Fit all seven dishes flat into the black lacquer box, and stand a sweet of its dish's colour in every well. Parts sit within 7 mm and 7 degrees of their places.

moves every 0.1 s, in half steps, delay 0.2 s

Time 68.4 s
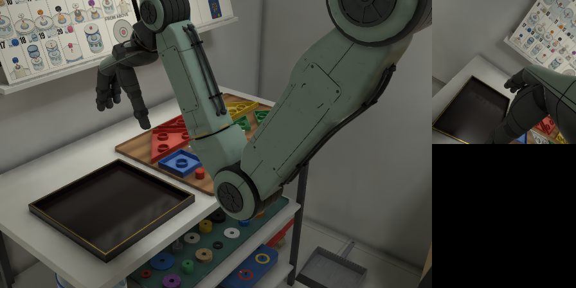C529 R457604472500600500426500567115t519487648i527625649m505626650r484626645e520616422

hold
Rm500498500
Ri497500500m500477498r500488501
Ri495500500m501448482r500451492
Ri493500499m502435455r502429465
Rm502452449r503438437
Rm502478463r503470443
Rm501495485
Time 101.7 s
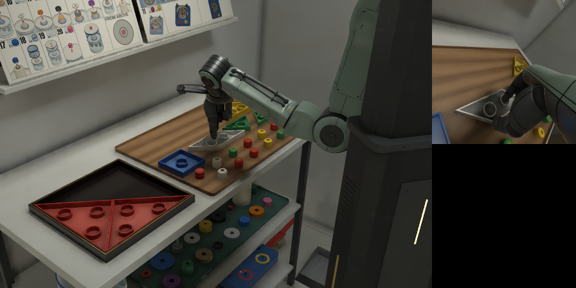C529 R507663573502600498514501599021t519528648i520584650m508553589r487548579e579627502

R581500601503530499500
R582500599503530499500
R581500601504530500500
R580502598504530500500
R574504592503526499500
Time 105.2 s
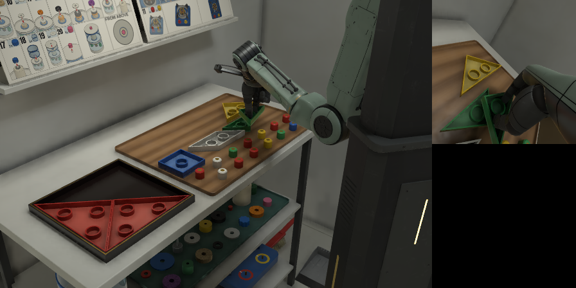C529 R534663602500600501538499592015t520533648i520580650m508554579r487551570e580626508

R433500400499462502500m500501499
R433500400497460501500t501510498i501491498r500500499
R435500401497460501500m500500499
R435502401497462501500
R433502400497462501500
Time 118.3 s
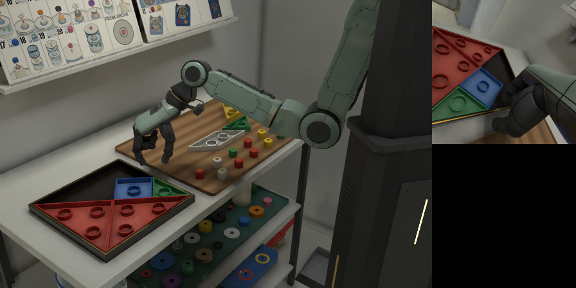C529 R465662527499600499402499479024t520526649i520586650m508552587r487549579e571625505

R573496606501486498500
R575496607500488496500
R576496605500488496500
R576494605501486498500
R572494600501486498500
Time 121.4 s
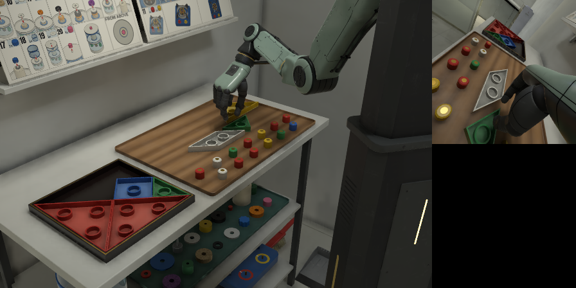C529 R519663600499600500428499430019t520530648i520582650m508553589r487549580e571606545

R506520505
R501506503
R501500503
hold
R500500500
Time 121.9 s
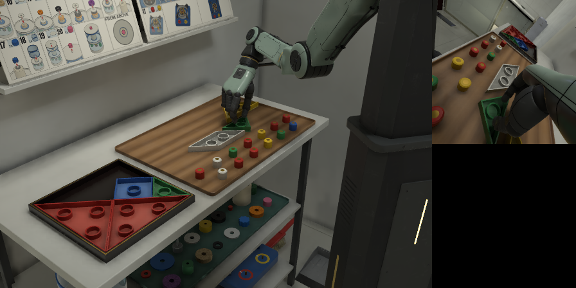C529 R525668606500600500438500421021t519528649i520584650m508553590r487549580e570601554

R499510497
R498522499
R500524500
R500522500
R500516500
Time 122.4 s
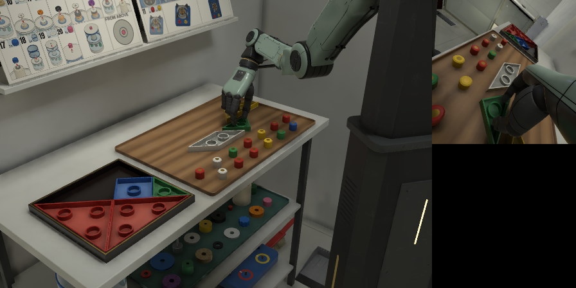C529 R525671606500600500438500421021t519528649i520584650m508553590r487549580e569601554

R500508500
hold
hold
Rt500503500i500498500
Rt500505500i500496500
hold
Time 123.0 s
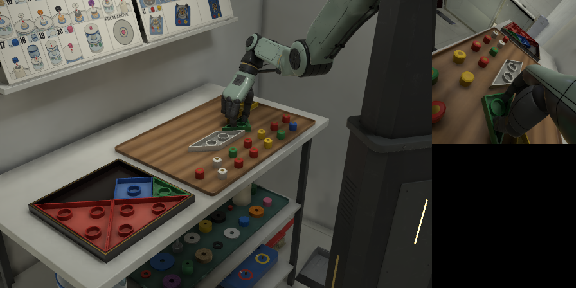C529 R525674606500600500438500421021t519528649i520584650m508553590r487549580e569600555

Rt500504500i500495500
R500504500t500499500i500495500
Rt500501500i500499500
Rt500505499i500496499m500500499r500500499
Rt501510498i501493498m500499496r500500496
Rt501512497i501490497
Ri501491498m500500496r500500496
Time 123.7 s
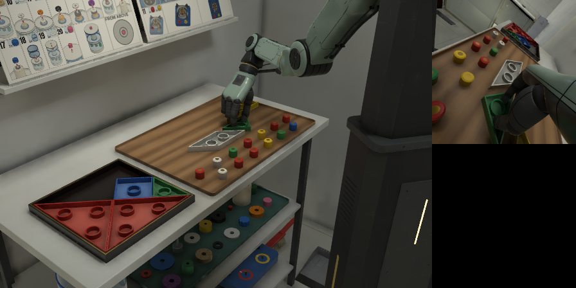C529 R525674606500600500438500421016t519531649i520580650m508553589r487549580e569600555

R501494498i502490498m500500496r500500497
R501478498m500500496r500500497
R491460491t500506499i501493499m500500496r500500497
R473452470t500504499i500496499m500500496r500501497
R452458446t500505499i500495499r500501497
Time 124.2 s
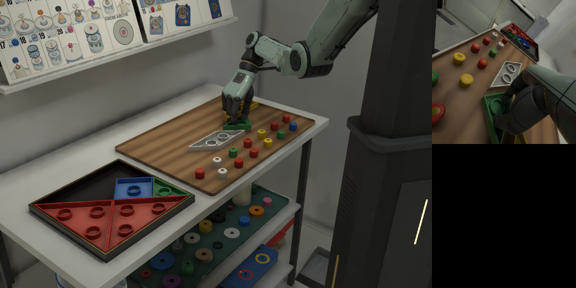C529 R525671606500600500438500421014t520533648i521580650m508552583r487549574e569601554

R433476425t501507499i501494499m500501498
R421490414i501492498m500501498r500501498
R418498410t501509498i501491498m500501498r500501498
R420500411t501509498i501490498m500501498r500501498
R420500411t501510498i501490498m500501498r500501498
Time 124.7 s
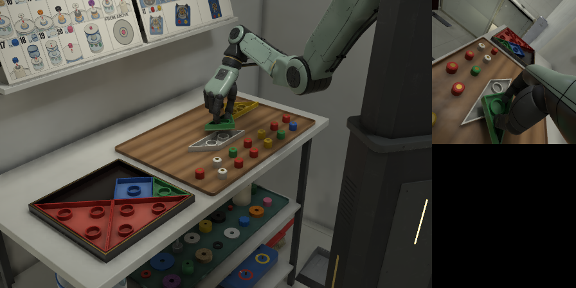C529 R508663588501600501438501421015t519533649i520580650m508553578r487550570e566607542

R420500411
R419500408
R419500408
R420500411
R419500413
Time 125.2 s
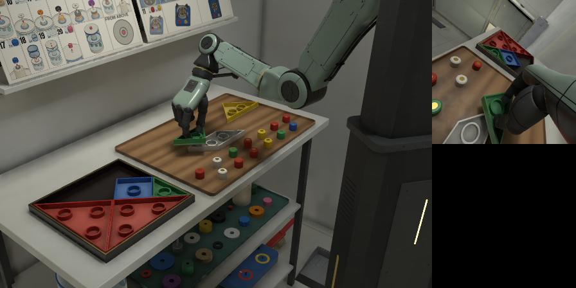C529 R486663562501600501438501421015t519533649i520580650m508554576r487551568e560611529

R420500411
R420498411
R417498412
R417500412
R420500411
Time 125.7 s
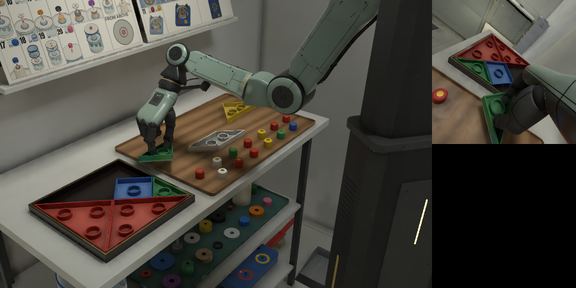C529 R463663538501600501438501421015t519533649i520580650m508554576r487551568e552611521

R420498411
R418498410
R423502415
R430506423
R446510440
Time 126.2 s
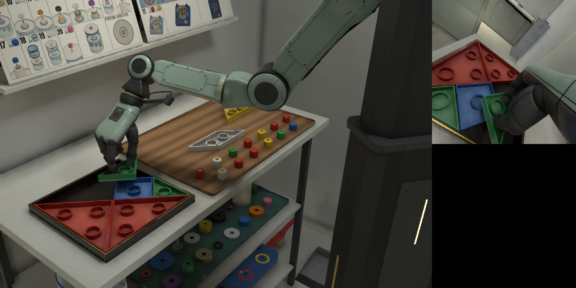C529 R441663513501600500438501421015t519533649i520580650m508554576r487551568e538605514

R465516464
R481518484
R494510495
hold
Rt501507498i501493498
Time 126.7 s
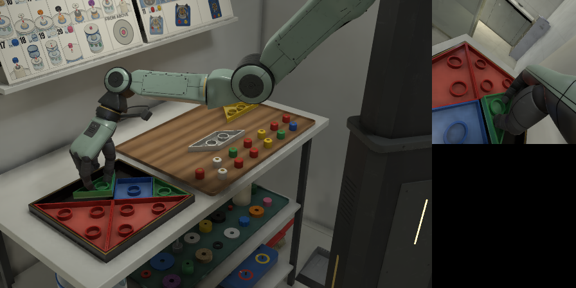C529 R430667501501600500438501421015t519533649i520580650m508554576r487551568e528599510

Rt500504499i500496499m500500501r500500501
R499500502m500499502r500499502
R496502503m500499503r500499503
R496502503m500499503
R499504502
R500508500
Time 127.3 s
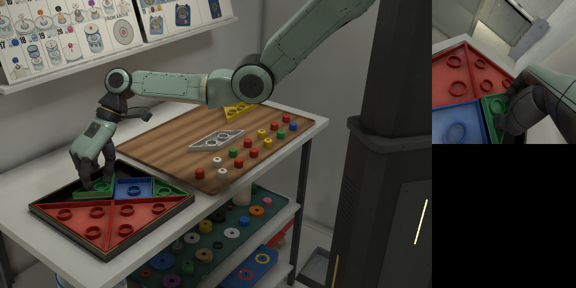C529 R430667501500600500438500421015t519532649i520580650m508553578r487551569e528599510

R500514500
R502518501
R504520500
R505516496
R505512494
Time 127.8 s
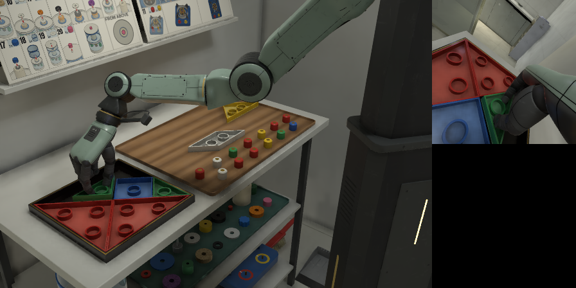C529 R430671501500600500438500421015t519532649i520580650m508553579r487550571e527598510

R504508497
R503504499
hold
hold
Rt501504499i501496499m500500501r500500501
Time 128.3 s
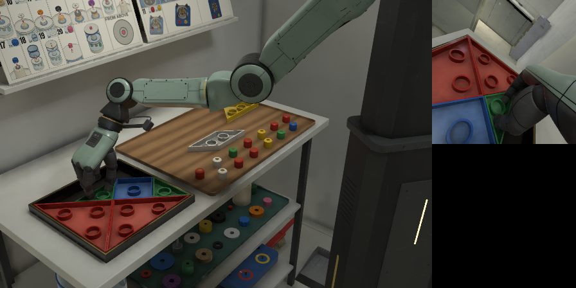C529 R431674500500600500438500421015t519532649i520580650m508553579r487550571e527598510

Rt500501500i500499500
Rt500499500i500501500m500500499r500500499
Rm500500499r500500499
Rt500499500i500501500
Rt500499500i500501500
Rt500498500i499502500
Rt500498500i499503500
hold
Ri500501500
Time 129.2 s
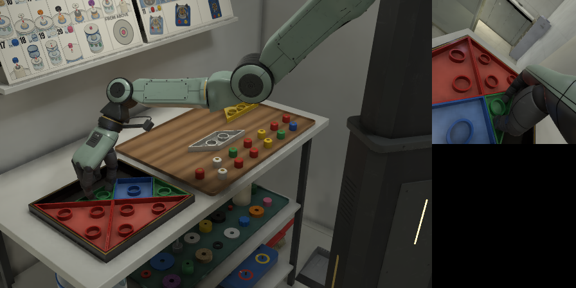C529 R431674500500600500438500421018t519530649i520582650m508553579r487550570e528598510

hold
R500498500
R500494500
R500480500i500499500m500500504r500499504
R504464502m500500507r500499506
R525458522502500501500m500500507r500499506
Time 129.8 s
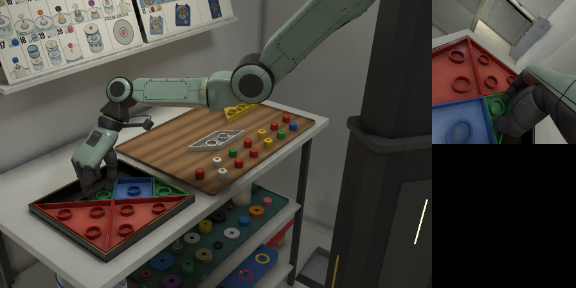C529 R431673500500600500438500421021t519529649i520585650m508553579r487550570e528598510

R546460546501500503500m500500506r500499505
R569474567503500504500m500500503r500499504
R583490584504500505500m500500503
R591500590503500504500
R591500590503500504500
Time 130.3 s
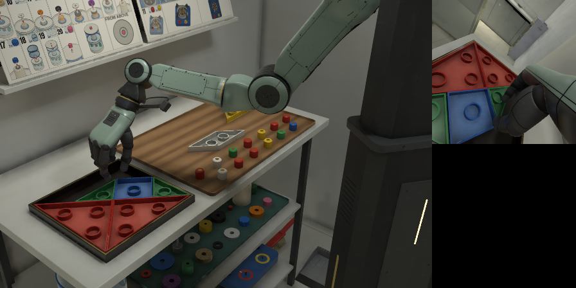C529 R442663512497600503438500422020t519529649i520584650m508552588r487548579e539606511

R591502590505500503500
R591502590505500503500
R591502590505500503500
R590502592505500503500
R592502593505500503500
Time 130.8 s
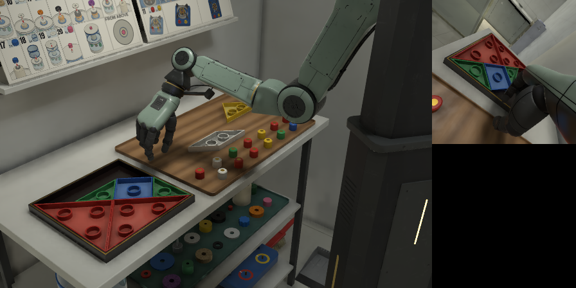C529 R467663537491599506438499422020t519529649i520584650m508552589r487548580e558614515

R591502590505500503500
R591502590505500503500
R591504590505500503500
R585506587505500503500
R577510578504500502500
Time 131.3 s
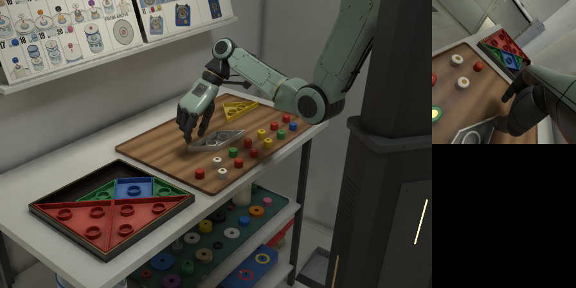C529 R492663562486598510438499422020t519529649i520584650m508552589r487548580e570617519

R554518553504500502500
R528528528
R511522510
R503508504
hold
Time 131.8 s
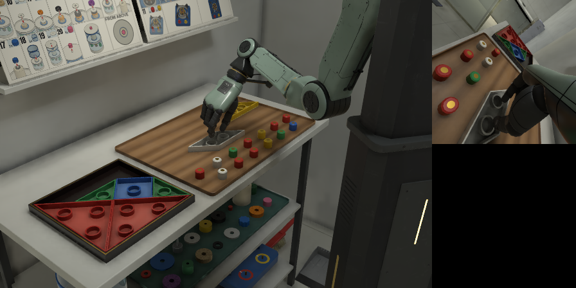C529 R507668577483598513438499422020t519529649i520584650m508552589r487548580e575616523

hold
R500510500t500499500
R500522500t501498500i500502500
R500524500
R501522498t500498500
R500516500
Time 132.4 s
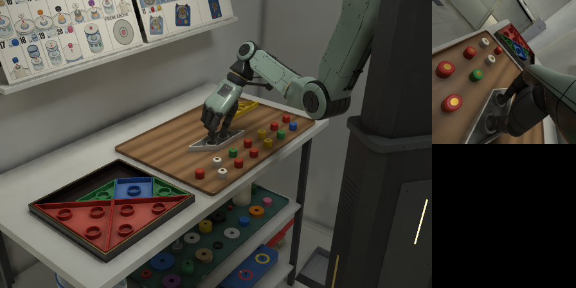C529 R507671578483598513438500422021t519528649i520584650m508552589r487548580e575616523

R500508500
R500504500
hold
hold
Rt500504500i500496500
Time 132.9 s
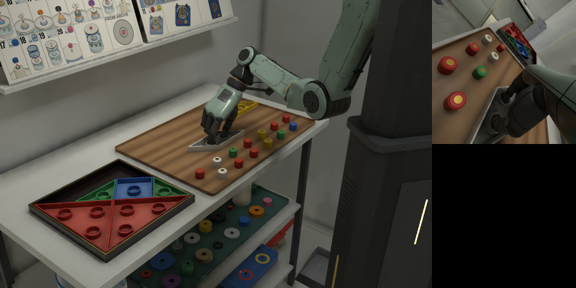C529 R507674578483598513438500422023t519526649i520586650m508552589r487548580e575616523

Rt500506500i500494500
hold
Rt500505500i501493500
Rt500504500i501493500
R502504501t500501500i501492500
Rt500499500i501491499
Ri501493499
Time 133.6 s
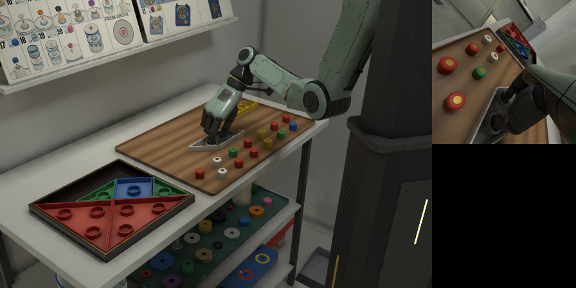C529 R507674577483598513438499422015t519532649i520581651m508552589r487548580e575616523

Rt500508498i501492498m500500499r500500499
Rt501515497i502489497m500500496r500500497
Rt502520495i503485495r500500496
Rm500500496
R501494498i502484495m500500496r500500497
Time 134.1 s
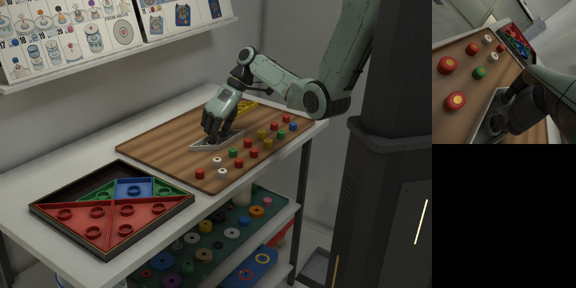C529 R507674578483598513438499422013t520532649i521576651m508552588r487548578e575616523

R501476498t501517496m500500496r500500497
R486458488t501514496i502486496m500500496r500500497
R462450469t500510498i501491498m500500496r500501497
R438460450t501512497i502489497m500500496r500501497
R417478434t501513497i502488497m500500496r500501497
